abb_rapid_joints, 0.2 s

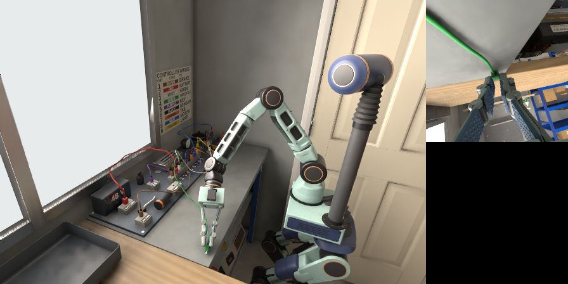R joints -4 33 32 117 66 41 48, 329 442 33, -25 78 -57, -95 -30 0, 12. Torso joints 231. Base. Camera 87 1017 678, 35 -85 -40, -92 -39 3
MoveAbsJ [-4.4,33.1,32.2,116.8,65.9,40.6,47.9], vmax, fine, tool0;
g_MoveTo 11.7;
Set_torso [230.5];
Set_base [0.0,0.0,0.0];

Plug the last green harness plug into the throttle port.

MoveAbsJ [-6.2,28.1,29.0,112.8,56.0,46.9,57.4], vmax, fine, tool0;
g_MoveTo 0.0;
Set_base [-0.1,0.0,0.0];
